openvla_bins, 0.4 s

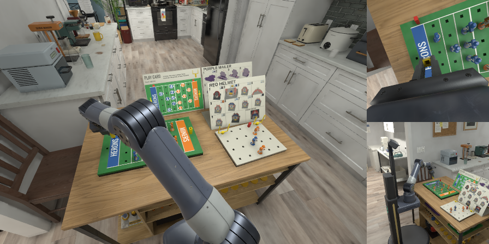R -368 54 774, -9 45 89, 97 -17 18, 17. Base. Head -14 44. Camera 726, 0 -72 -69

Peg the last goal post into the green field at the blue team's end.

85 163 153 127 130 130 0 128 128 128 128 128
